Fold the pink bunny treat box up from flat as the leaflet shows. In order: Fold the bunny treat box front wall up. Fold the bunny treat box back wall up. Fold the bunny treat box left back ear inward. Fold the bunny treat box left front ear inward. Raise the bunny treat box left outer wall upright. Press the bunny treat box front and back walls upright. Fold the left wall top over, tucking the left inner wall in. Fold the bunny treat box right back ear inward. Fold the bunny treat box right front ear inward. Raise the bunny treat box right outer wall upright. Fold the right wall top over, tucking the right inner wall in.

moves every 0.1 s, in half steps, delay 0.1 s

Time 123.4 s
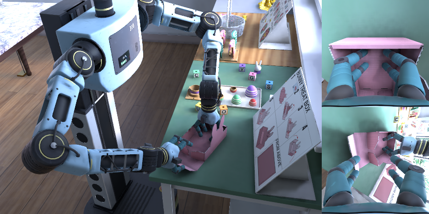C537 R503707451551557565534418545065t519460631i519540631m481540631r481458630e419635385 L531725494501600501580500440032t519524631i519476631m481476631r481524631e537635561

R473516457520498486500
R471532453520498484500r500495500 L498520504i500500501
R485544464517500486500r500490500 Li500501500
R498546477512502489500r500489500e490550524 Li500501500
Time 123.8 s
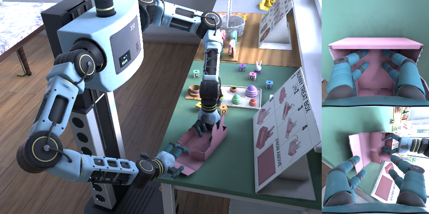C537 R499711445553546571528411537065t519459631i519541631m481540631r481469631e413637387 L531725493500600501580500440032t518524631i519476631m481476631r481523631e537635561

R503536489507502493500r500493500e492542521 Li500501500
R503522497r500496500e494530517
Li500501500r500500501
R501504501 Lt500500499
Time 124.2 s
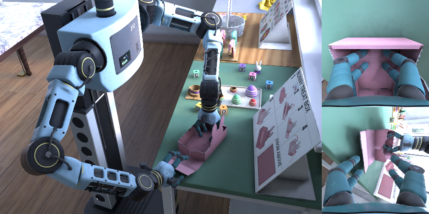C537 R499716443555540573524409532065t519459631i519541631m481540631r481460631e411645391 L531725493500600500580500440032t518524631i519475631m481476631r481523631e537635561

R501502501
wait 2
Lt500500501
hold
R503500503 Lr500501501
R517500520500498500500e507516507
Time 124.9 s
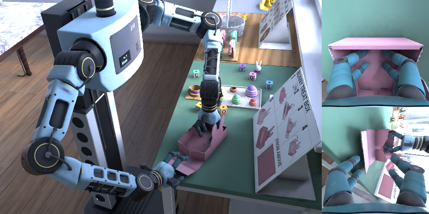C537 R499717442555541573525409532065t519459631i519541631m481540631r481459631e411645391 L531725493500600500580500440032t518524631i519476631m481476631r481523631e537635561

R532500539e517530512 Lr500501500
R545500556
R550498561
R545498556 Lm500498502
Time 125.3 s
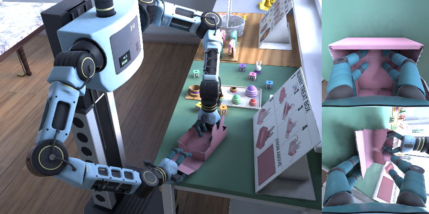C537 R503717448555540573524409533065t519459631i519541631m481540631r481459631e413649393 L531725493500600500580500440032t518524631i519476631m481476631r481523631e537635561

R536498546 Lr500501501
R523496530 Li500502501
R512492519 Lr500502501
R510484513
